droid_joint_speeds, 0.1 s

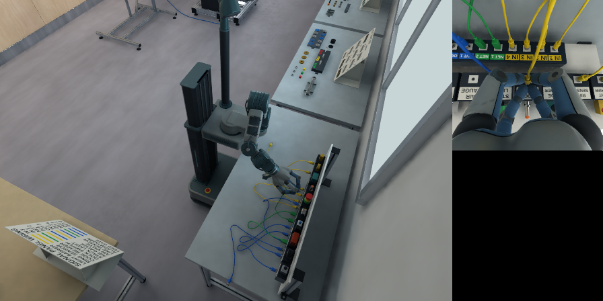R joints -1 82 23 119 -55 18 -100, 540 -297 172, 78 3 -62, 42 72 56, 13, tips 0 -19 157, 20 0 157, 0 13 154, -11 0 154. Torso joints 576. Base. Camera 497 -1028 1385, -25 54 -81, 91 41 -1

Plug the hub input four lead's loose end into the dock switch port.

[-0.03, 0.00, 0.02, 0.03, 0.03, -0.05, -0.03, 1.00, 0.000, 0.000, 0.000, 0.000, 0.000, 0.000, 0.000, 0.000, 0.000, 0.000, 0.000, 0.000, 0.000, 0.000, 0.000, 0.00]
